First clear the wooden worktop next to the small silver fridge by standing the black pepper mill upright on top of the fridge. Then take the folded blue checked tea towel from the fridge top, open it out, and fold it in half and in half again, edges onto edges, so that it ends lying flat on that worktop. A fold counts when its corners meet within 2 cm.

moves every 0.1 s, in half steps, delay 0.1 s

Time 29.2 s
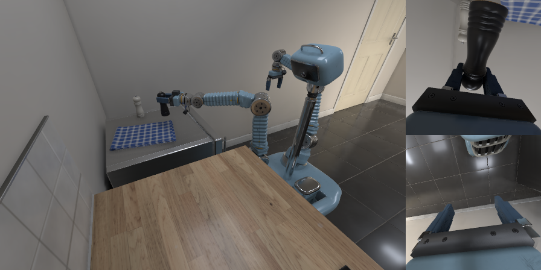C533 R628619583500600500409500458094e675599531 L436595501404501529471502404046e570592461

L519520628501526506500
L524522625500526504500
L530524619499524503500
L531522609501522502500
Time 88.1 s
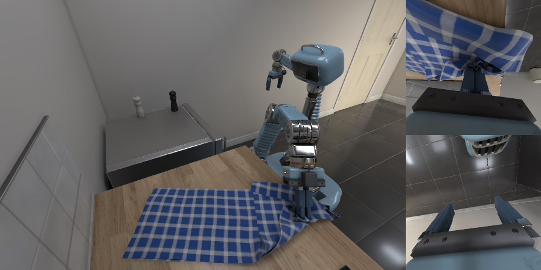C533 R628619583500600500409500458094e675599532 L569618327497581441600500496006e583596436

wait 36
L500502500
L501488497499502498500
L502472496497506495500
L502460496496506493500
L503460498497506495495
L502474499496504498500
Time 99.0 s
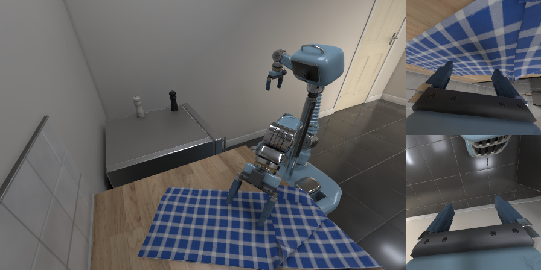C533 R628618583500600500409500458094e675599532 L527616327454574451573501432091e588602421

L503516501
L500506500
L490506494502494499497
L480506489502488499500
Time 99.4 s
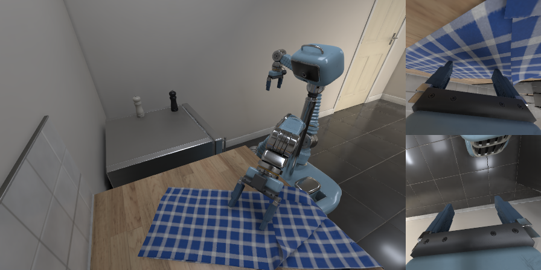C533 R628619583500600500409500458094e675599532 L528618327453574451573500431091e592603421

L465506483502480499500
L458506480502476499500
L450506478500472500500
L447506476498470504500
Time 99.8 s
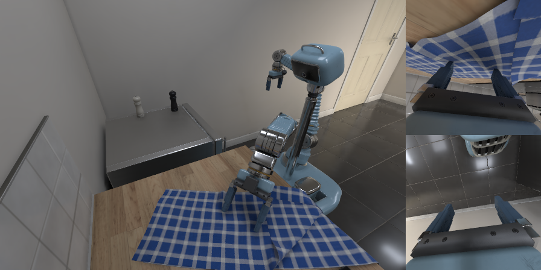C533 R628619583500600500409500458094e675599532 L523618324460574445581500441088e585601421

L447506476493470504503
L448506477491470505500
L451504480490472506497
L451506480488472507500
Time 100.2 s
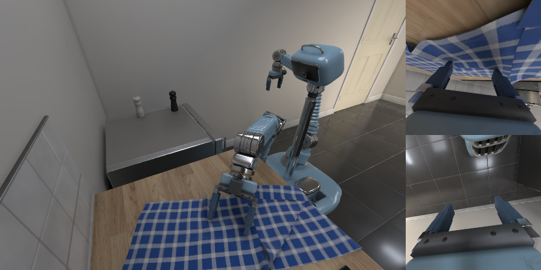C533 R628619583500600500409500458094e675599532 L514618320470570435591500458091e572600423

L454506480487474505500
L455506482487476505500
L458506483484476505500
L461506485484478505500
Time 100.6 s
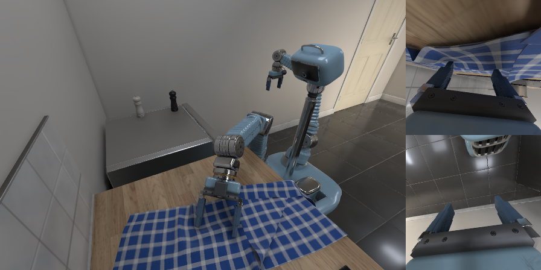C533 R628619583500600500409500458094e675599532 L506618317480562425597500474088e560600426

L466506490488482503503
L474506492490488503500
L485506495
L494502497498496501497
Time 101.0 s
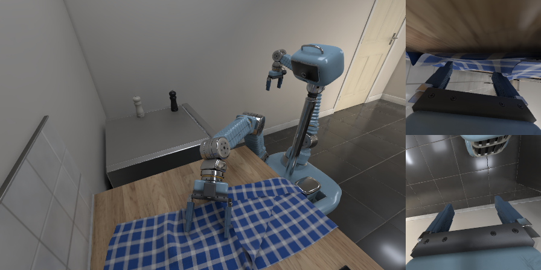C533 R628619583500600500409500458094e675599532 L500617315487554417599500484091e552601428

L496486498
L496466498
L500448500
L503448501
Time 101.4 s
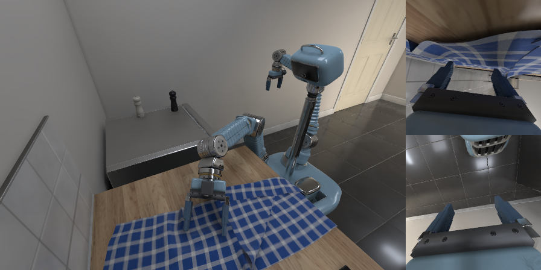C533 R628618583500600500409500458094e675599532 L499614314488555417599500485088e552602426

L503464501
L502484499500500500503
L502494499
hold
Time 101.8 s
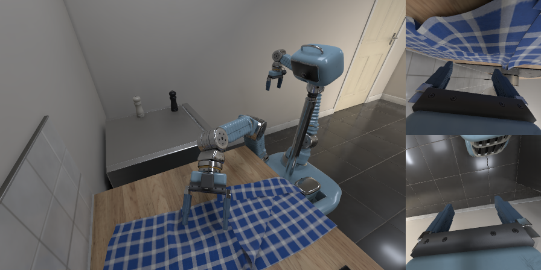C533 R628618583500600500409500458094e675599532 L500609315488555417599500485091e553603423

hold
hold
hold
hold
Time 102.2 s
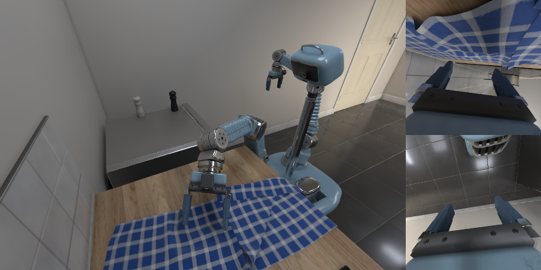C533 R628618583500600500409500458094e675599532 L500608315488555417599500485091e553603423

hold
hold
L503496501
hold
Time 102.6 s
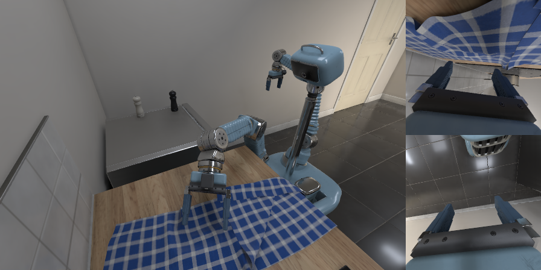C533 R628618583500600500409500458094e675599532 L500608315488555417599500485091e553603423

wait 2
L512496514504500500495
L523494528509498499485
L537490548515498498500
L545490557520498498487e474484563
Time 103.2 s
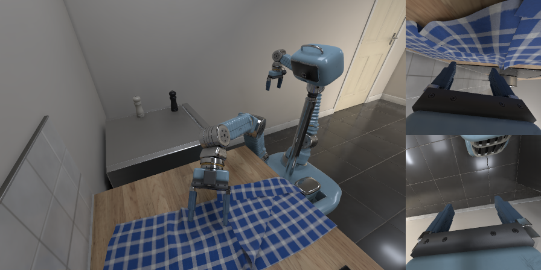C533 R628618583500600500409500458094e675599532 L502608318488558419599500486076e553602425

L546492559521498497500e437496576
L539496551518498499500e415510565
L532494546515498498500e429516546
L534494543515498498500
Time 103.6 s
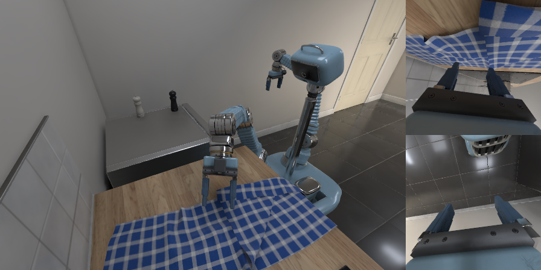C533 R628619583500600500409500458094e675599531 L510607329490567427599500487064e543600438

L540492553518498499489
L553490571524498498500
L560488583526496497491
L559488582528496496500
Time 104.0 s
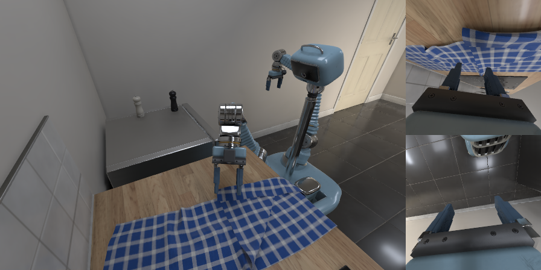C533 R628618583500600500409500458094e675599532 L518606340492576436599501488046e536602444

L551490568524496498496
L541492550520498498500e495502503
L527496531e491504501
L515498514506498499500e495504499
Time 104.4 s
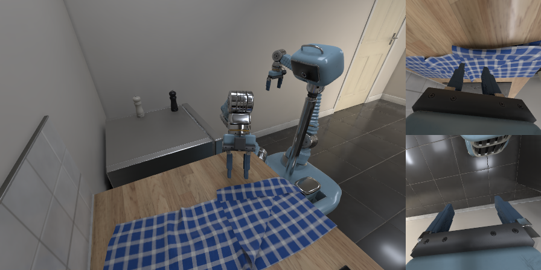C533 R628618583500600500409500458094e675599532 L526604352494584446599500490040e534603447

hold
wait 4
L503498498
hold
hold
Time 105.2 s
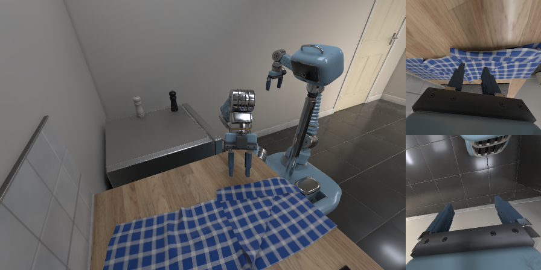C533 R628619583500600500409500458094e675599532 L527604353495585448600500491040e534603447

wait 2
L502500496
L503506494502500499500
L503514489506498499500
L502522483508494498500
L503530477510492497500
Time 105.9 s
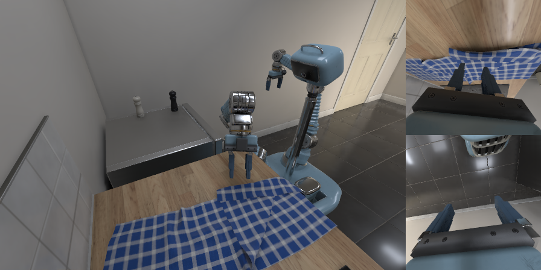C533 R628619583500600500409500458094e675599532 L527606352496586449600500491040e534603446

L502534476510494497500e510498478
L502534476510494497500e514498476
L500532477508492498500e518498476
L497526479505494497500e526494478
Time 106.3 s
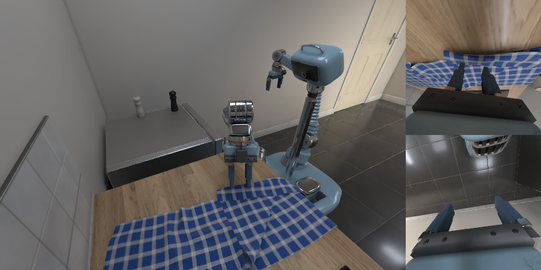C533 R628618583500600500409500458094e675598532 L527612348500589454600498496040e537602442

L493518481503494498500e528492481
L491508484e530490485
L489500488498496501500e531490489
L487490494494498501500e531492494
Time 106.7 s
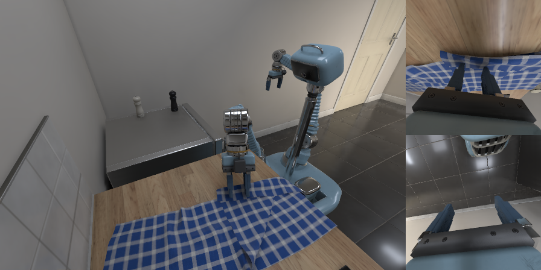C533 R628618583500600500409500458094e675599532 L526617344503590457600496500040e542601438

L485482497492498502500e529492497
L484474500490500503500e526492501
L485472502490500503500e523490503
L486470504490500503500e522492506
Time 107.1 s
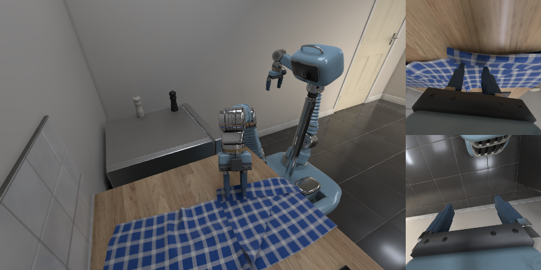C533 R628618583500600500409500458094e675599532 L523615344503588453600498501040e548599437

L487474505490500503500e517494506
L491478505e515496505
L497486502497500502500e506498503
Le503498501
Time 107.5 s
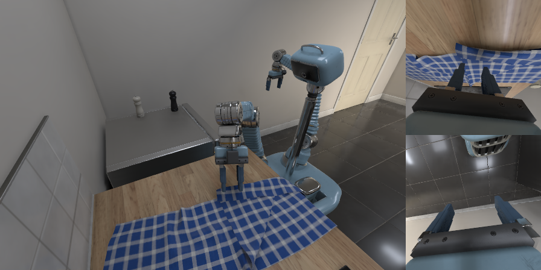C533 R628619583500600500409500458094e675599532 L521610345501585448600499502040e551598438

hold
hold
hold
L502510496
L502522492
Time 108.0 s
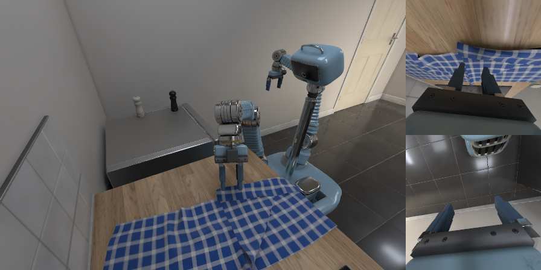C533 R628619583500600500409500458094e675598531 L520609345501585447600500501040e552597438

L503532489
L501534490498502501500
L501530495
L502522499
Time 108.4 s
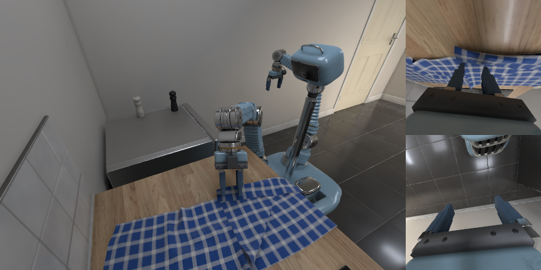C533 R628618583500600500409500458094e675598532 L520616343500585447600500501040e556596439

L500512500
hold
hold
L502500499502500499490
